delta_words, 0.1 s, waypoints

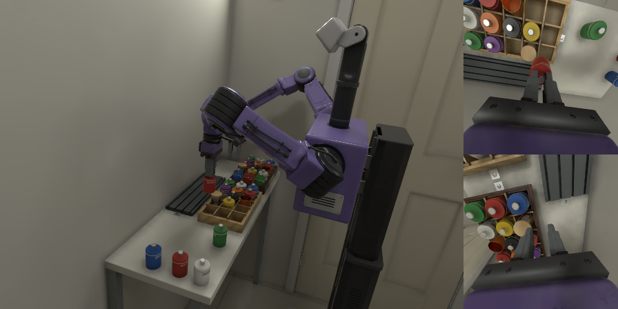R 62 553 1451, 0 100 0, -94 0 33, 30. L -36 494 1091, 0 100 -1, -34 0 -94, 15. Base. Camera 677, 3 36 93, 100 -9 0

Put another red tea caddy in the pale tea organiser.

R left 1 down 1 L right 30 up 20 away 50 tipaway 0 close 6 B500500500
